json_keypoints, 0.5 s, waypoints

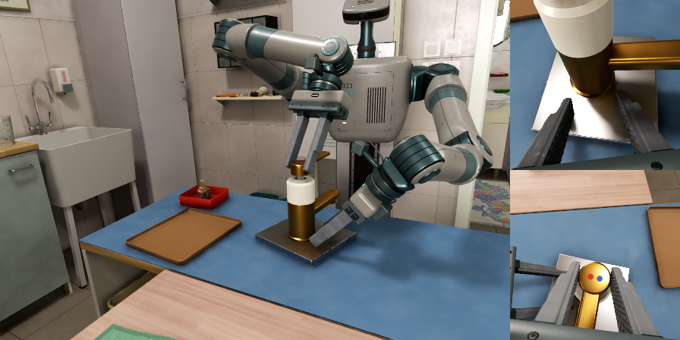R 719 -105 185, 49 -23 -84, -43 -90 0, 40. L 730 -54 32, -17 -67 -73, -97 25 0, 57. Base. Camera 1423 53 400, -90 -33 -30, -33 94 -6
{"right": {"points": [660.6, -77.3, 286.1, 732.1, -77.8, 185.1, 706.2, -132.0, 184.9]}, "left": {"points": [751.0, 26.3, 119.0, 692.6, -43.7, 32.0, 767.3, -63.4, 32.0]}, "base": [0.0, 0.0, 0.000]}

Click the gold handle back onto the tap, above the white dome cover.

{"right": {"points": [662.4, -79.3, 253.2, 725.1, -97.1, 151.9, 716.7, -115.2, 151.9]}, "left": {"points": [752.3, 23.5, 104.6, 693.0, -43.8, 16.0, 767.8, -64.6, 15.7]}, "base": [0.9, -0.2, 0.000]}
